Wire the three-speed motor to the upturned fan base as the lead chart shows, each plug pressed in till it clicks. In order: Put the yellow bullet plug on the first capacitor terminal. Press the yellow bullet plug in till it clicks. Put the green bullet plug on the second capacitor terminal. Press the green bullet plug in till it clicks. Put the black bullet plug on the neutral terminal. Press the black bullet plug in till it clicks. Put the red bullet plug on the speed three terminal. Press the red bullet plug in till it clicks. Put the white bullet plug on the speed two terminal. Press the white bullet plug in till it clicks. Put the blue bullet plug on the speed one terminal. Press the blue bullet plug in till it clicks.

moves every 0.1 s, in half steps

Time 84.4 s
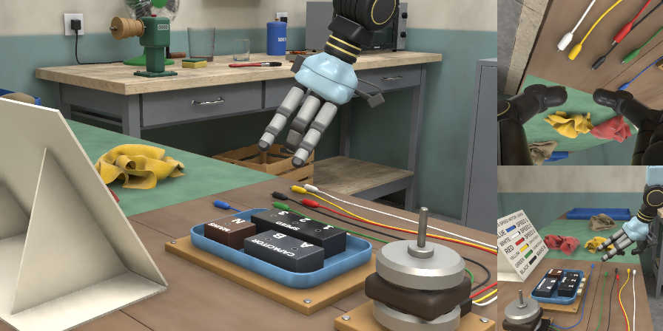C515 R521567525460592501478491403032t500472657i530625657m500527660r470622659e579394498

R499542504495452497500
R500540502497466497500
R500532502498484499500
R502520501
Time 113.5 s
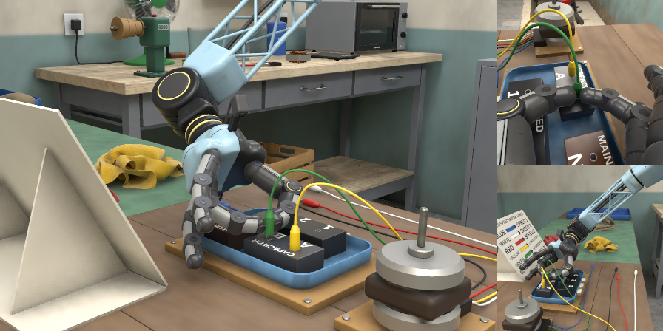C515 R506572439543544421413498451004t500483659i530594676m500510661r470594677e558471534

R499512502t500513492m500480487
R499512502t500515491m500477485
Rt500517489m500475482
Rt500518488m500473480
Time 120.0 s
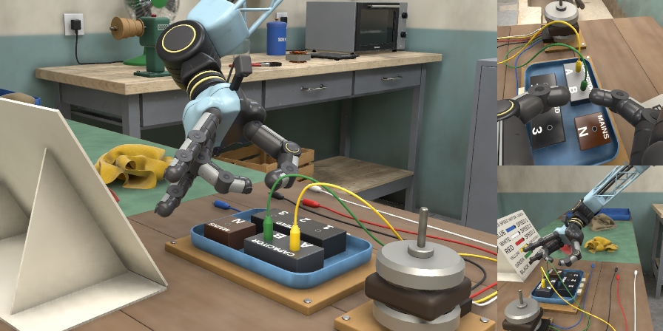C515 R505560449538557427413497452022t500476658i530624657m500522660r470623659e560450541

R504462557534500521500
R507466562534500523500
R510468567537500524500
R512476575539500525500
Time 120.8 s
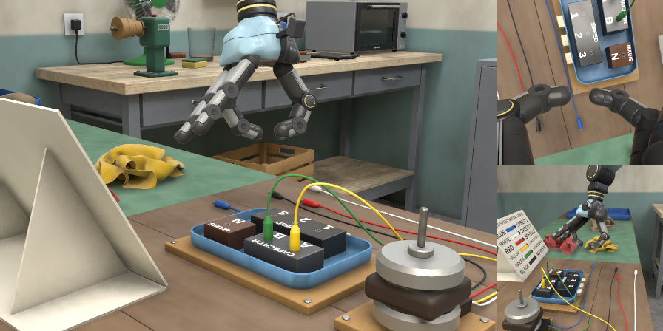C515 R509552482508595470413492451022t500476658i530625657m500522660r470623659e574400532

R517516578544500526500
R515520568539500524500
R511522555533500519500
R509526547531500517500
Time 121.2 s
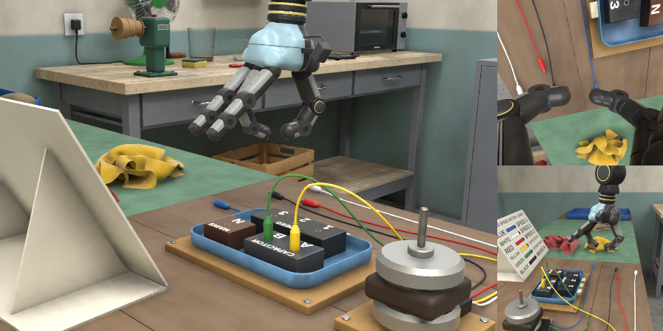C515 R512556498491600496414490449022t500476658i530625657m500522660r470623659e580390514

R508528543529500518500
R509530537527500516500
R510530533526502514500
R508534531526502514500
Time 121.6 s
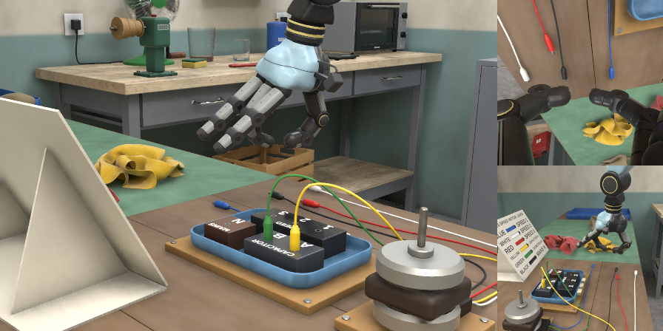C515 R513561507480597514415490448022t500476658i530625657m500522660r470623659e581392493

R507536529526500514500
R506540525524500515500
R506546525524500515500
R505542519521500511500
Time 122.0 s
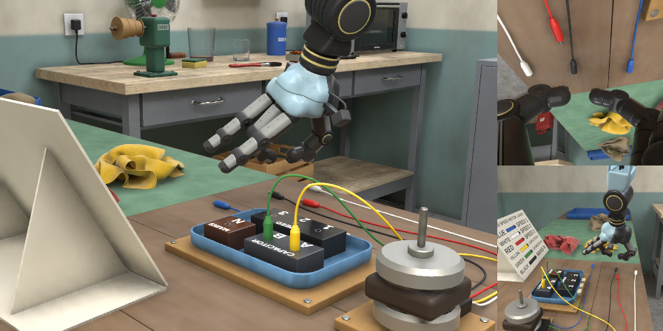C515 R514569514470591529416489447022t500476658i530625657m500522660r470623659e583405467

R502530510512500507500
R501518506507500504500
hold
hold
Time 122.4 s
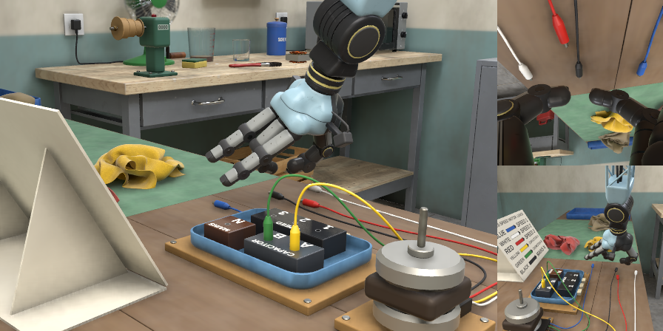C515 R515573516467588534416490447022t500476658i530625657m500522660r470623659e585413457

hold
R499504502500498500500
R495524503500492500500
R491544506500488500500
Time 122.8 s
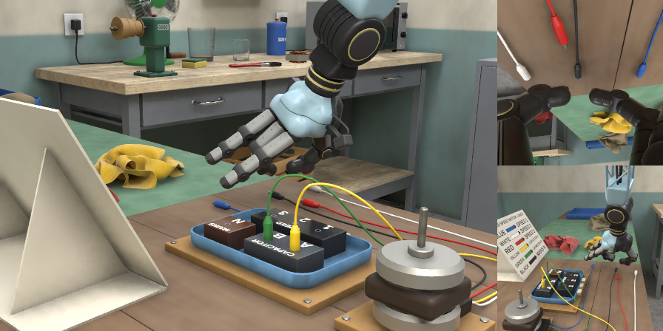C515 R514575516466588534418490444022t500476658i530625657m500522660r470623659e584415457

R491546506500490500500
R497534503
R502524500
R500518500
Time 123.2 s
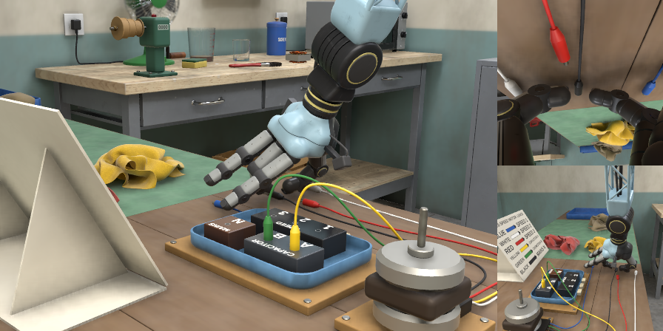C515 R513583517465588532420490441022t500476658i530625657m500522660r470623659e581422457

R500516500
R500512500
hold
R500508498t500502502m500497500r500502498
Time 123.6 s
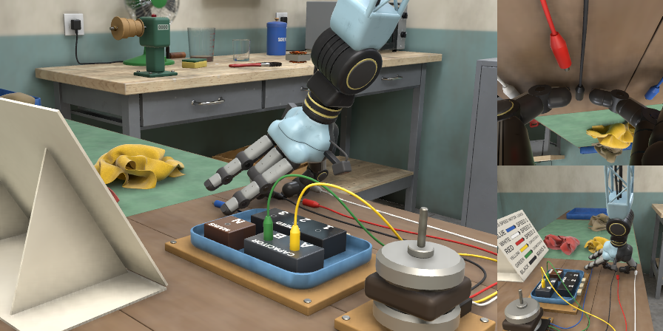C515 R513585517465588533420490441021t500477656i530625657m500522660r470623659e580424457

Rt500503502m500495500
hold
Rt500503502m500495500
Rm500495500
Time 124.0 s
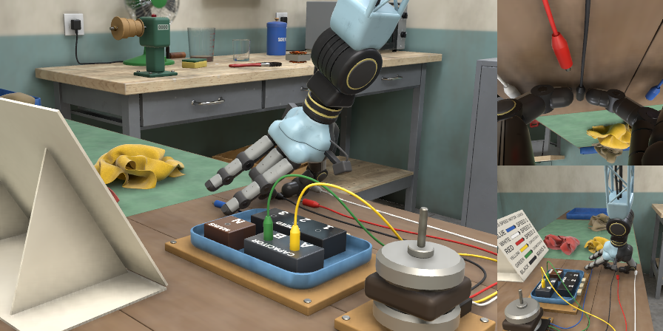C515 R513585517465588533420491441014t500480656i530625657m500517660r470622660e580424457

Rt500502502m500495500
Rt500502501m500495500
Rt500503501m500495500
Rm500495500
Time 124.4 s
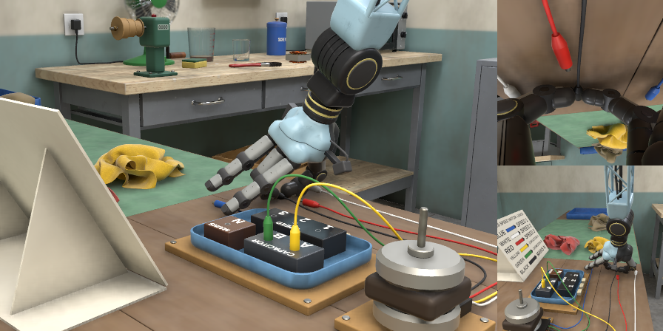C515 R513585517465588533420491441006t500482656i530625657m500511660r470622660e580424457

Rt500499501m500499499
Rt500501500i500498501m500496497r500501499
Ri500495505m500495496r500497502
Rt500503500i500493506m500494497r500495504
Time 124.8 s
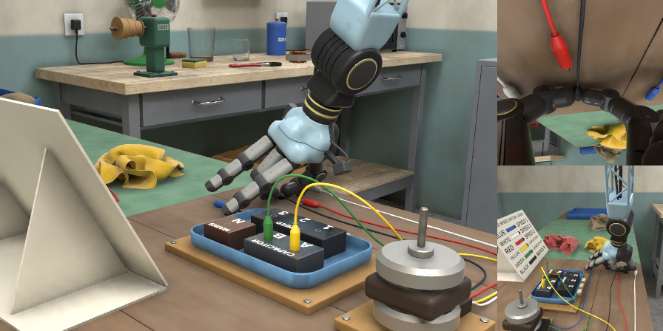C515 R513585517465588533420490441005t500482656i530622659m500511660r470620661e580424457

Ri500492506m500493497r500495504
Rt500504500i500492506r500497502
Rt500504499i500492506m500492496r500498501
Rt500505499i500492506m500491495r500499501
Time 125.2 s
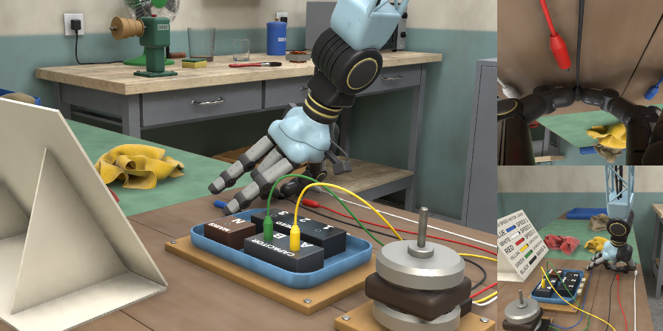C515 R513585517465588532420490441005t500482656i530618663m500510660r470610669e580423457

R500502498t500506498m500490494r500503498
R500492498i500492506m500489494r500506496
R500480500t500507497i500494504m500488494r500506496
R500470502t500508497m500487493r500504497
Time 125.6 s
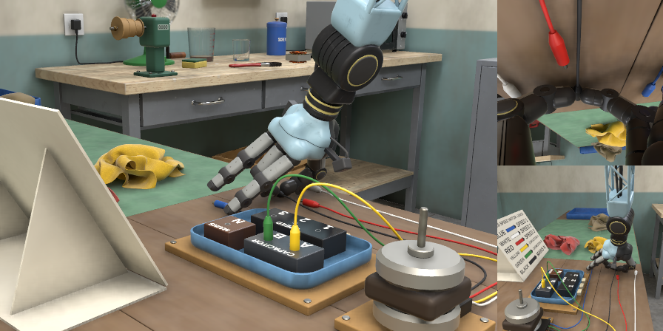C515 R513583517465588532420489441004t500482657i530612667m500510660r470613667e581421457

R500468500t500509496i500497502r500502499
R500468500i500494504m500487492r500498501
R500470500i500492505r500496503
R498474500r500496503
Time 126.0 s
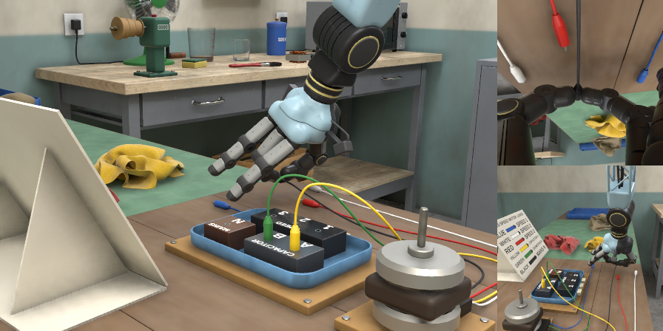C515 R513576517465588532420490441004t500483658i530606671m500510661r470610669e583415458

R498482500i500495503r500499501
Ri500495502
hold
hold
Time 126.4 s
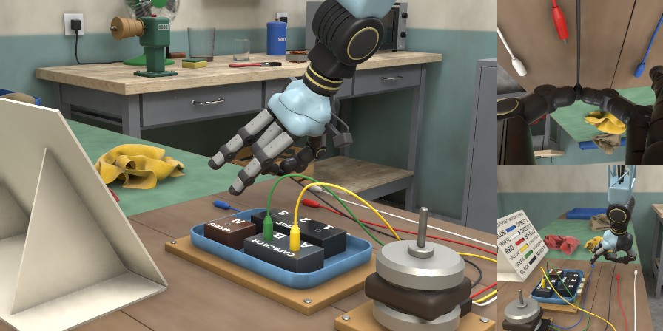C515 R513574517465588532420490441004t500483658i530599674m500510661r470609670e583413459

R499486494493502498500i500496502r500499500
R497472488484504494500
R495464487479506491500t500509495m500485491r500498501
R492466483477506491500t500511494m500483489r500495503
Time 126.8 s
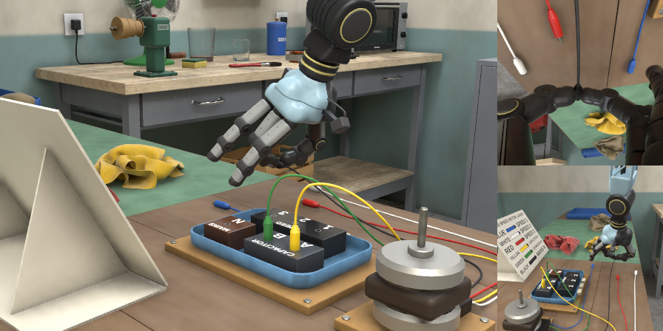C515 R513570515469592525418488444004t500483658i530596676m500510661r470607670e581404472

R491466480475504492500t500512493m500480487r500494504
R493466479475504490500t500514492m500478485r500495503e491448632
R491466480474506488500t500515491m500477484r500498501e492460629
R489470472472506488500t500516491i500501499m500475483r500501499e494470627
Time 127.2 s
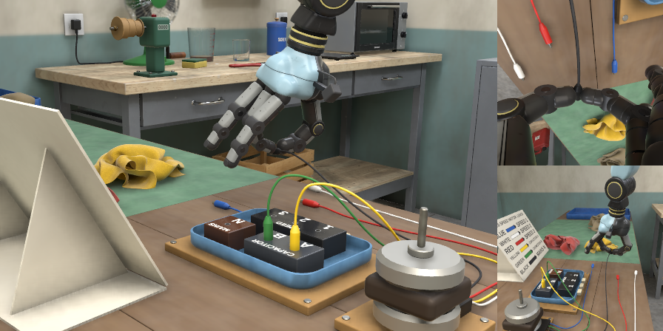C515 R511563510476597511415485450004t500483658i530595676m500510661r470601674e580393496

R489470470470506489500t500516490m500474482r500501499e496480620
R488470468468506487500r500499500e497490616
R484468459464506486500t500517489m500473480r500498501e497500616
R482468451461508485500r500497501e494510609
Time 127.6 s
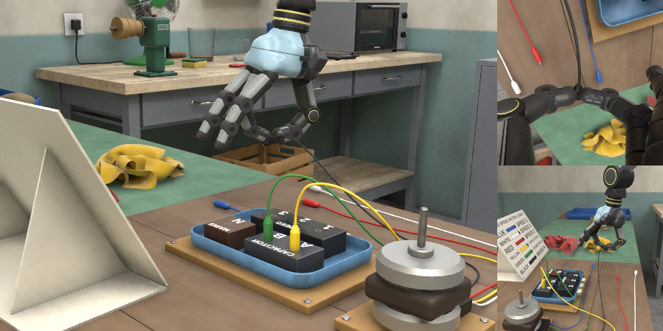C515 R509557502485598491411482457004t500483658i530596675m500510661r470601674e579390518

R479470441456510482500i500499501m500472480r500496502e489524606
R478474433450510481500e483544607
R475482430448510482500r500496502e479562608
R473486430448510482500
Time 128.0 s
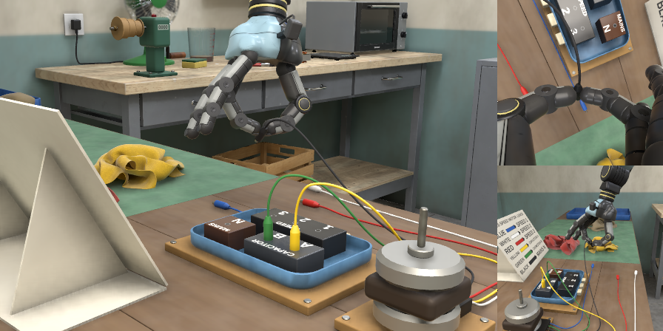C515 R505551487496592461406483470004t500483658i530595676m500510662r470597676e576398537

R474492428448510480500
R474498428448512480500
R474506428450512481500
R475514430450512481500
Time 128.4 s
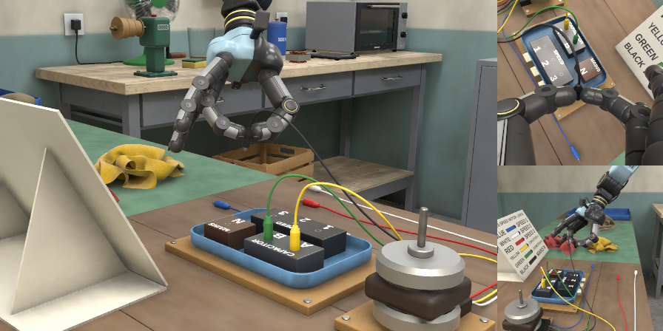C515 R499550471504573432402489482004t500483658i530595676m500510662r470595676e570417552

R477524431448512482500e470632538
R478534435450512481500e470632513
R482546443462510487500e477616499
R487552456478506493500
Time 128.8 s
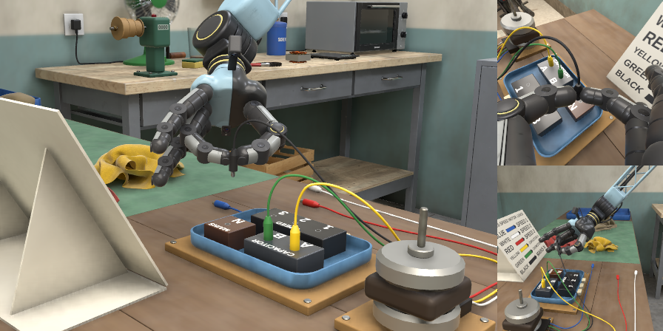C515 R495557457506548412400497492004t500483658i530595676m500510662r470595676e564442555

R491542473489504498500
R497530486t500516489i500499500m500474480r500499500
R499514496498502500500t500515491m500476483r500498500
R500504500t500512493i500496501m500481487r500497501
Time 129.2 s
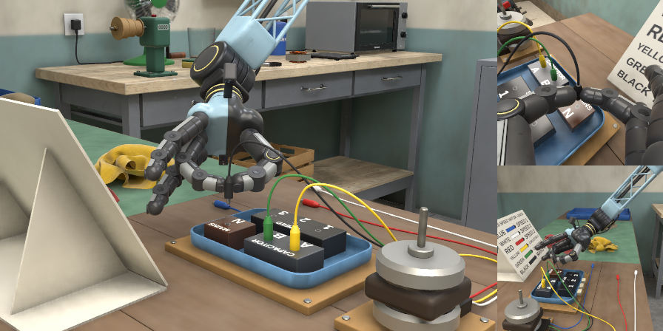C515 R494563453505543410400498493004t500483658i530594677m500510662r470594677e563452554

Rt500509495m500486491r500497501
Ri500499500r500499500
Ri500502500r500501500
R500506500
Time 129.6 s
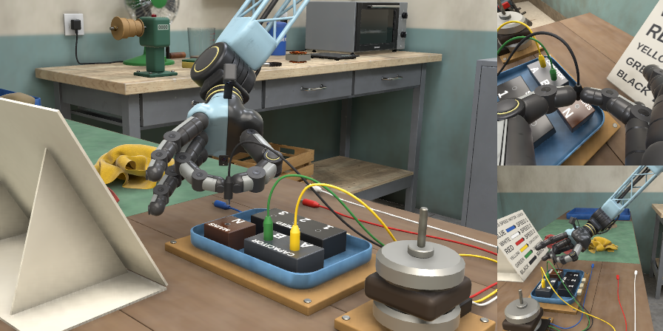C515 R494563453505543410400498493004t500483658i530593677m500510662r470593677e563452554

R500514502502500501500
R500518502
R500518502500500502500i500500499r500501499
R500516500
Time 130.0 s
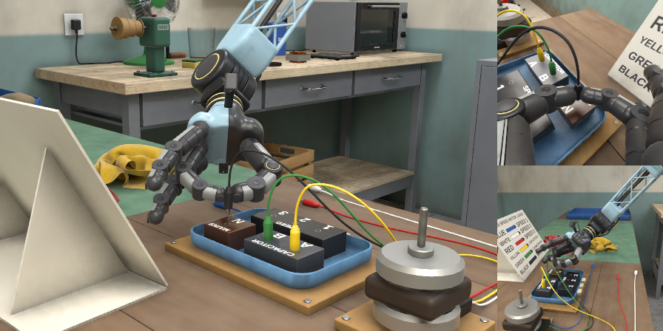C515 R494567454505544410400497493004t500483658i530593677m500510662r470593677e562454554

R500512500
R501508498
R501508496
R501508496
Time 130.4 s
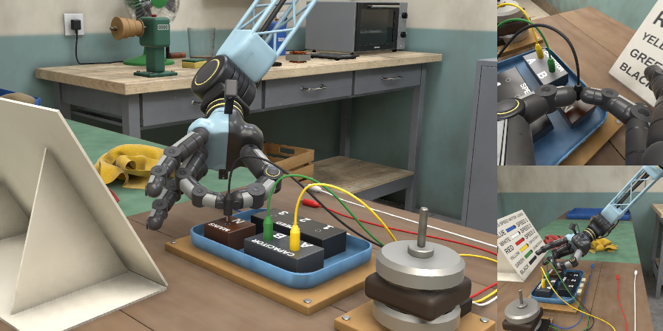C515 R494569453505544410400497493004t500483658i530594676m500510662r470594676e562456553

R501508498
R500508500
R499508502
R501510504t500510494i500501500m500484490
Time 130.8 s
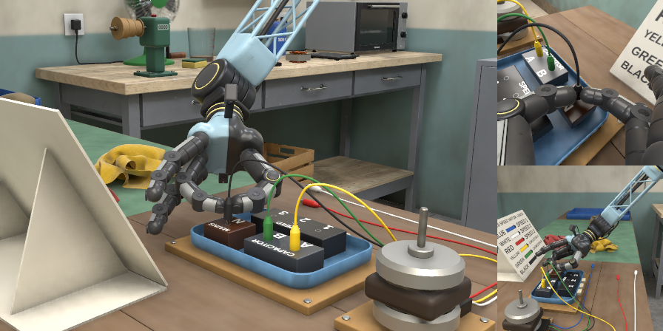C515 R494571453505544410400497493004t500483658i530594676m500510662r470594676e562458553

R501512504t500511493m500482488
Rt500513492m500479486
Rt500515491m500477484
Rt500516490m500475482
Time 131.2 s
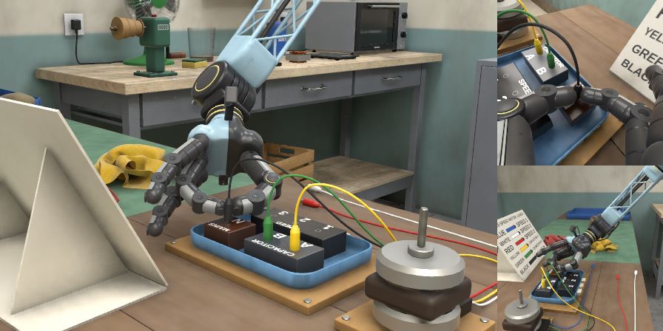C515 R494571454505544410400497493004t500483658i530595676m500510662r470594676e562458553

Rt500518488m500473479
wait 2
R500504500t500514491m500477484
R500502500t500506497m500490495
R500500500t500499500m500500501
R500498500m500501500
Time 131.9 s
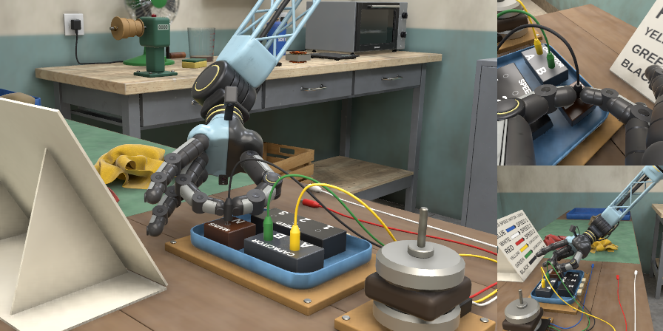C515 R494571454505544410400497493004t500483658i530595676m500510662r470594676e562458553

R501494498t500499500
R501490494t500498500m500502500
R500488490t500497500m500503500
R501488487t500494500i500509496m500508500r500509496
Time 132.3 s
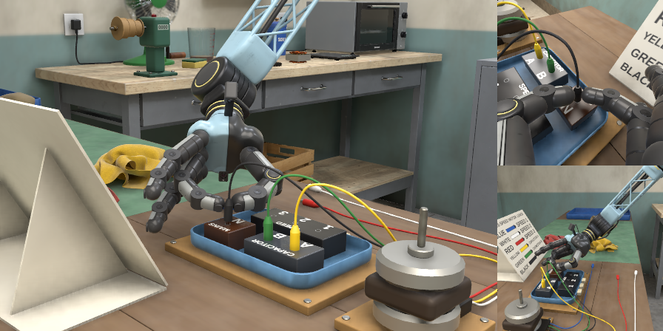C515 R494569452505544410400497493009t500480658i530595676m500513662r470594676e562457553

R503490487t500493500i500516491m500509499r500519490
R502492489t500495500i500517490r500520489
Rt500499500i500516489m500503499r500518488
Ri500513491m500501499r500513490
